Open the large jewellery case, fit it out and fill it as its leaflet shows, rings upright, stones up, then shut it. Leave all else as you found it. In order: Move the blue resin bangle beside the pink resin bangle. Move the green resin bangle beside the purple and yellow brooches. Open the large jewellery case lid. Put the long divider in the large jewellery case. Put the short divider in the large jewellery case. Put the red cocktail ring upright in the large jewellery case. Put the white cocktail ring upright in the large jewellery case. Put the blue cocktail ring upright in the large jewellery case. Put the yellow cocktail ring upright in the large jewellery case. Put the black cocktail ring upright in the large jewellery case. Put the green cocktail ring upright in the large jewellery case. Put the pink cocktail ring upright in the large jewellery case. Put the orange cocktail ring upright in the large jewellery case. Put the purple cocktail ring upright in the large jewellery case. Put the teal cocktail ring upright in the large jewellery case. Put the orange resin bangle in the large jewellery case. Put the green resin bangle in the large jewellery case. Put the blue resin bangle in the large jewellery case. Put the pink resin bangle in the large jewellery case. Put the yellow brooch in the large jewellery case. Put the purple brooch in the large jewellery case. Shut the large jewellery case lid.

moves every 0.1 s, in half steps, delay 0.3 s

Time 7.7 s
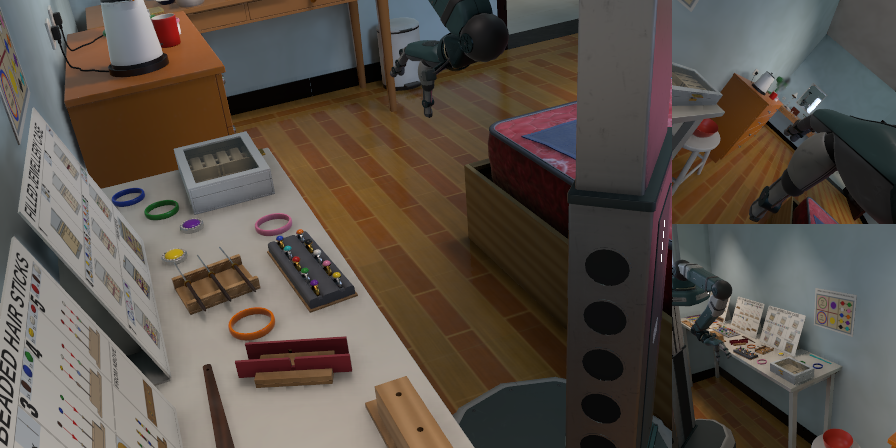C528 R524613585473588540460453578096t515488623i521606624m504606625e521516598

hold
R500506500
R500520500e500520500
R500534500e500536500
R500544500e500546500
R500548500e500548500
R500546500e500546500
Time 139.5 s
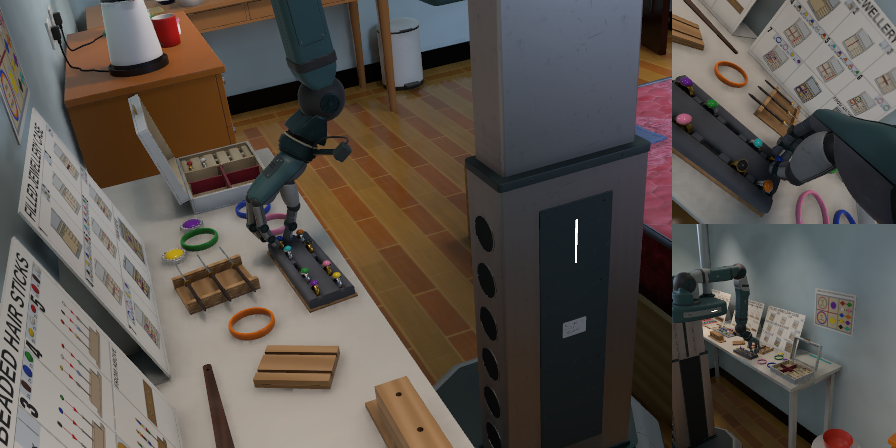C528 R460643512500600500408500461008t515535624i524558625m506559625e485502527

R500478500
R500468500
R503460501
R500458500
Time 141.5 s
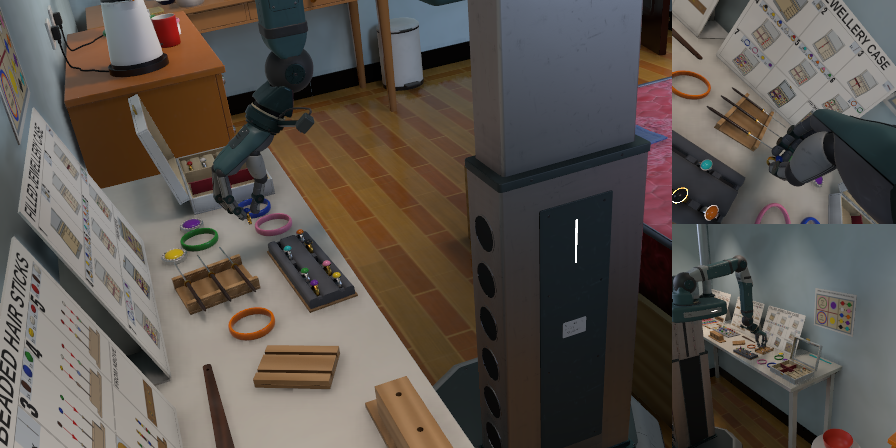C528 R448630517500600500405500468008t516536624i524558626m506558625e485490533

B505500500
B515500500
B526500500
B535500499
B544500499
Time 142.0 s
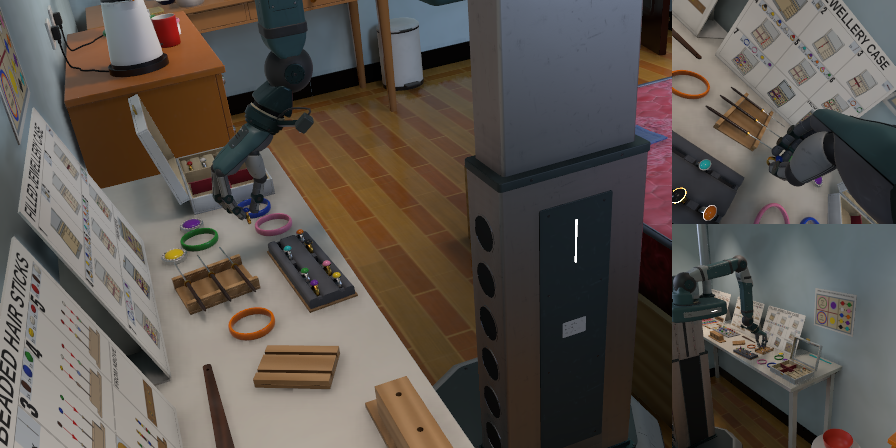C528 R448630517500600500405500468008t516536624i524558626m506558625e484490534

B552500500
R501500502 B557500500
B562500499
B566500499
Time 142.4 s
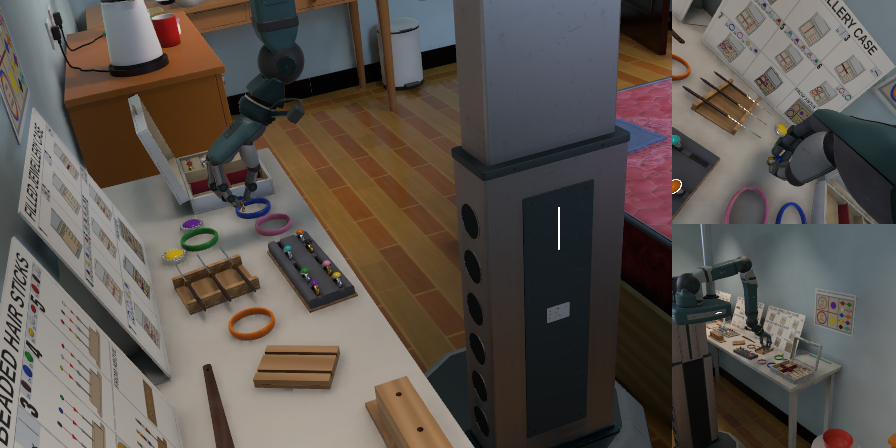C528 R443630531500600500405500468008t516536624i524558626m506558625e480490548

B568500499
B568500500
B567500500
B563500499
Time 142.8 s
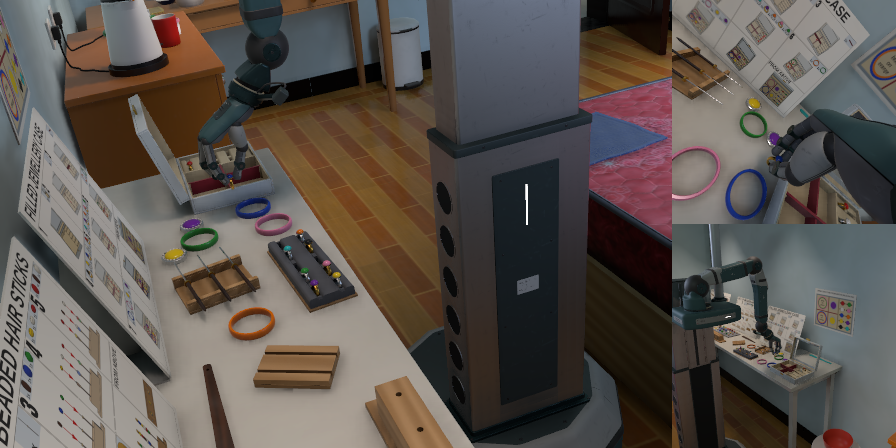C528 R435630557500600500405500468008t516536624i524558626m506558625e471490573

B557500499
B551500499
B544500500
B535500500
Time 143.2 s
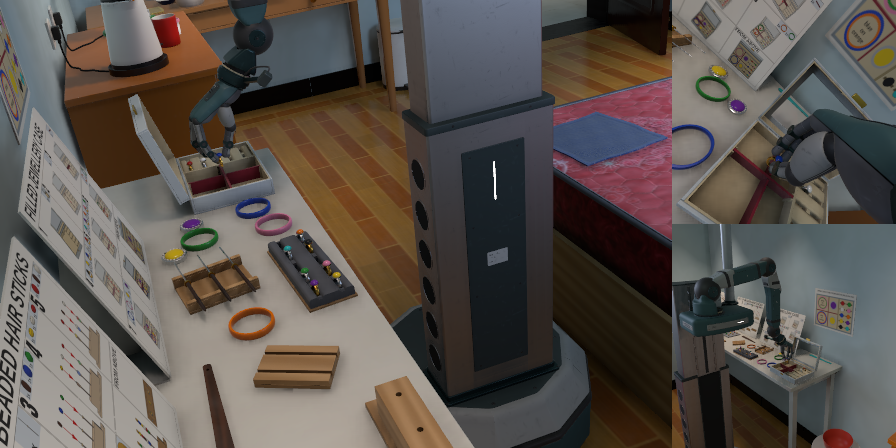C528 R426630584500600500405500468008t516536624i524558626m506558625e462490601

B525500500
B515500500
hold
hold
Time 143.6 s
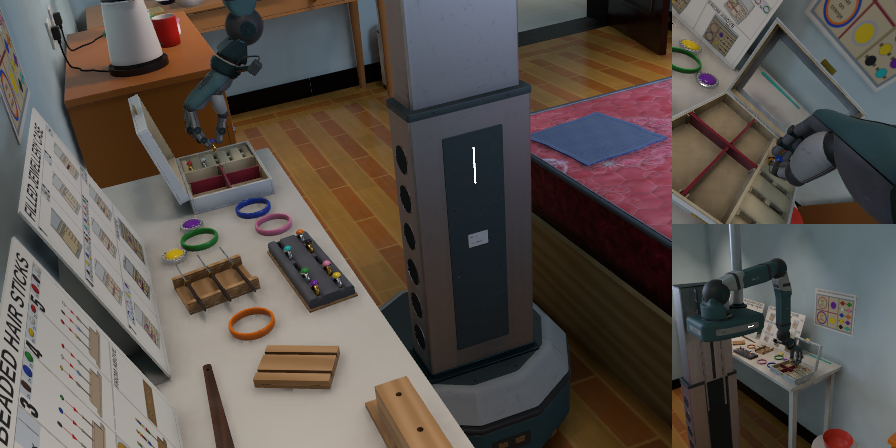C528 R419630603500600500405500468008t516536624i524558626m506558625e456490619

hold
hold
hold
R504516499i499498499m500498499
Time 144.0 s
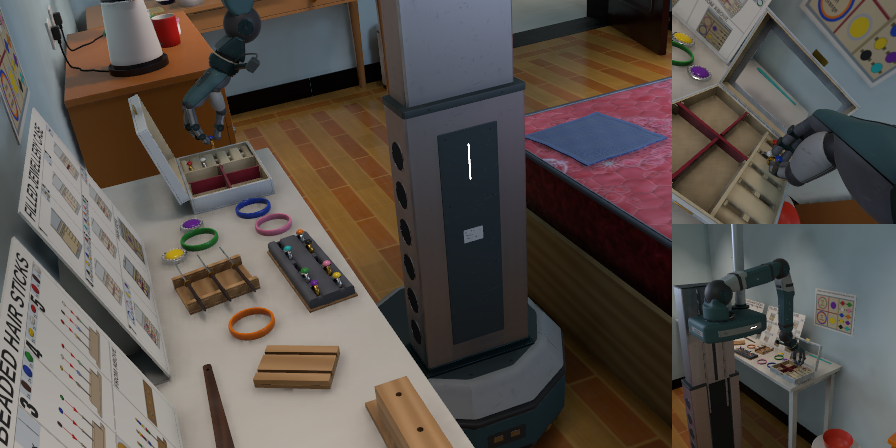C528 R418630607500600500405500468008t516536624i524558626m506558625e455490623

R505532496t500503499i499497499
R503536497t500504499
R502532499
R503524501
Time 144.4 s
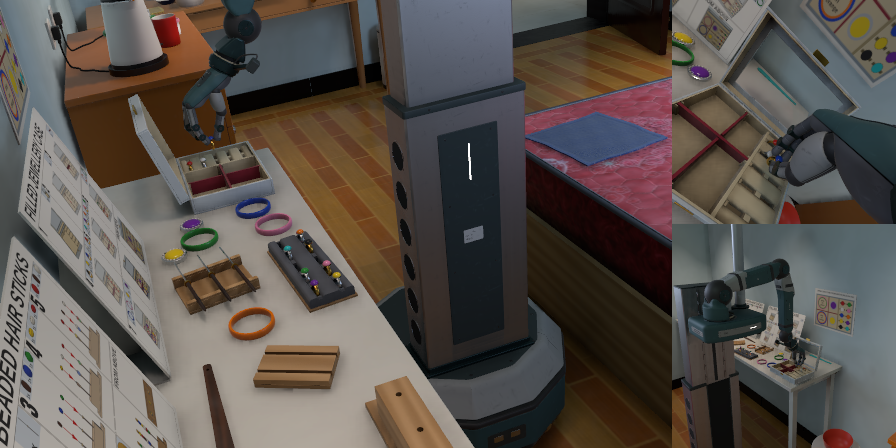C528 R419631606500600500405500468007t516536624i524558625m506558625e454491623

R503516501
R502514499
R500512500
hold
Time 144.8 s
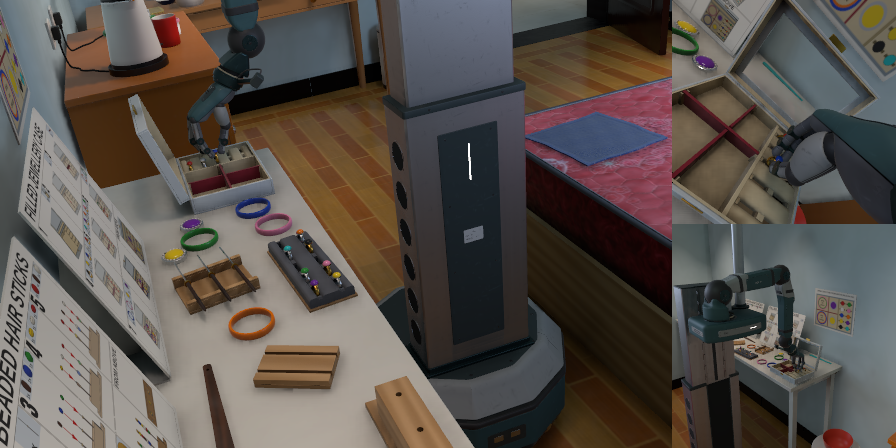C528 R419638606500600500405500468007t515536624i524557625m506558625e453498622

hold
R502500499
hold
Rt500503500i500499500
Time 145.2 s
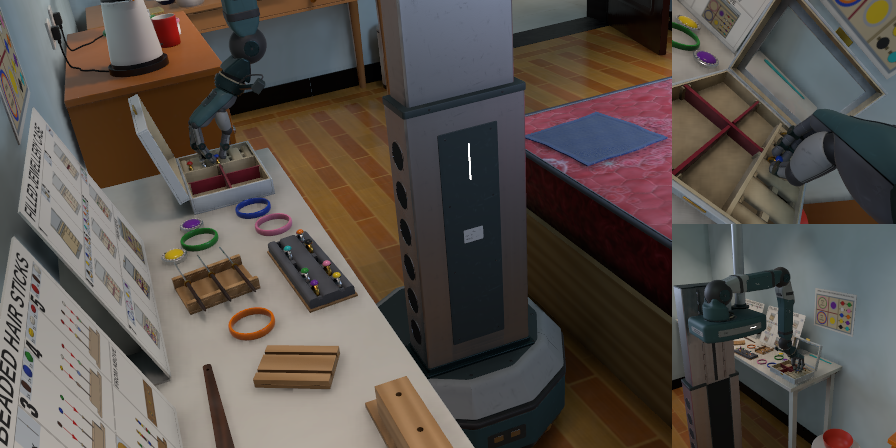C528 R419641606500600500405500468007t515536624i524557625m506558625e453500622

Rt500501500m500499500
Rt500499500i500501500m500501500
Rt500497500i500503500m500503500
hold
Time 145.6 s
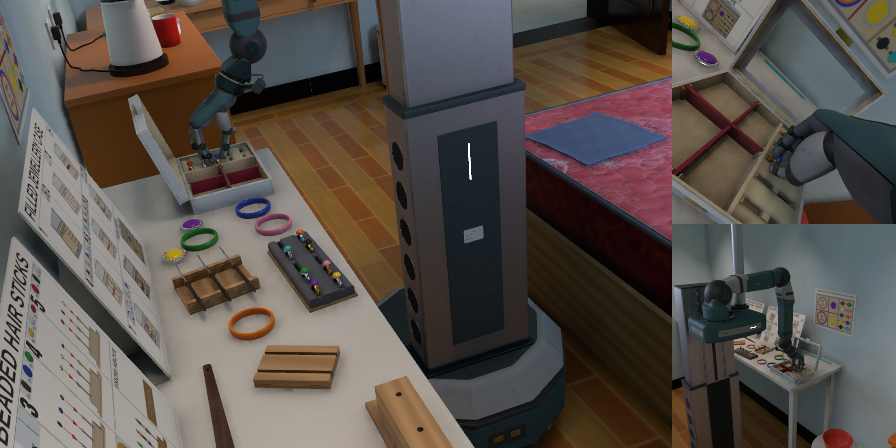C528 R419641606500600500405500468007t515536624i524557625m506558625e453500622

hold
Rt500500499
hold
Rm500502501
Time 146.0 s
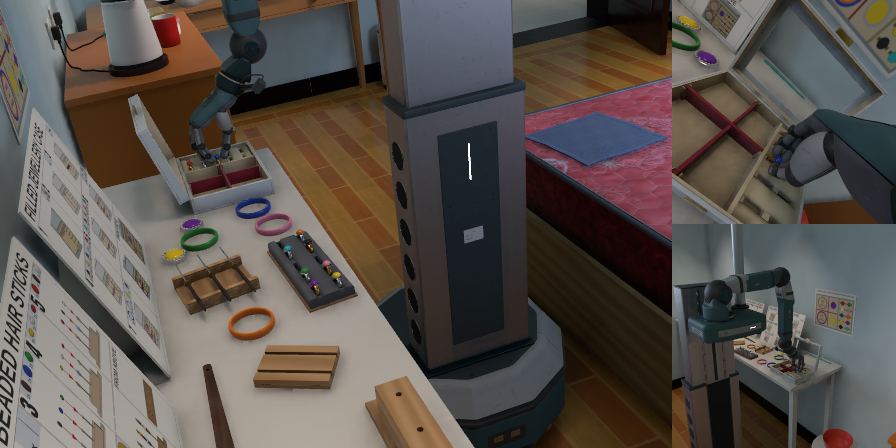C528 R419641606500600500405500468011t515534624i524560625m506559625e453500622

hold
R500500500
R500492500m500502500
R500482500
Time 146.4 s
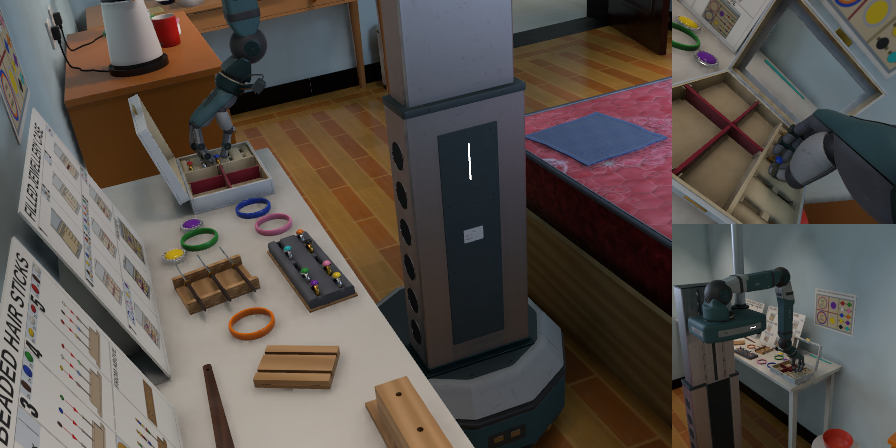C528 R419641606500600500405500468012t515534623i524561626m506560625e453500622

R500468500t500499501i500501500
R500456500
R502458499t500499501
R500466500
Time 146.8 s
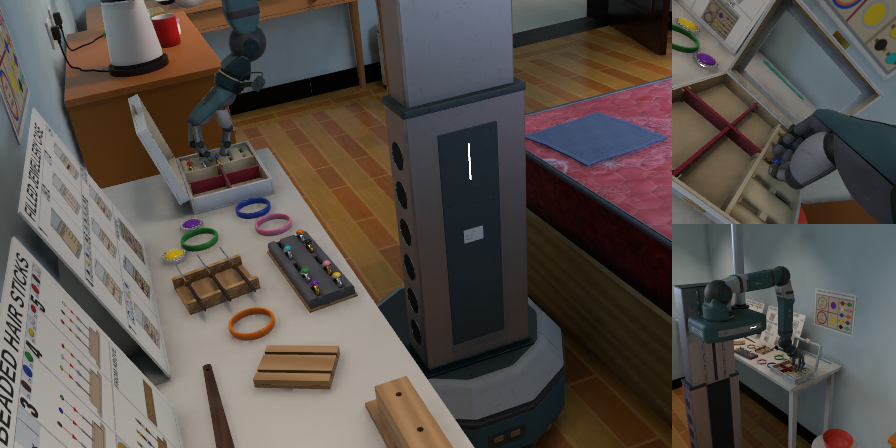C528 R419639606500600500405500468013t515534623i524561626m506562625e453499622

R500480500
hold
hold
hold
